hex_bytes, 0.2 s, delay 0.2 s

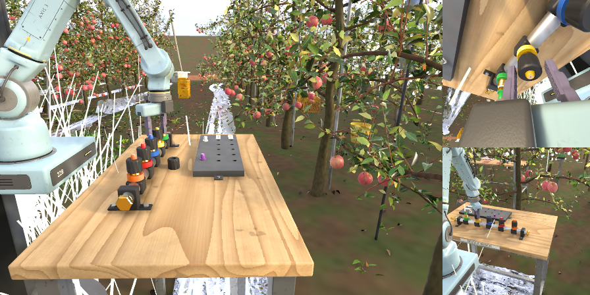R -187 211 860, 0 100 -1, -64 0 -77, 43. Camera 1155, 0 30 95, 100 0 0

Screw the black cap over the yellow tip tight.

7968107FE80B7F527E664
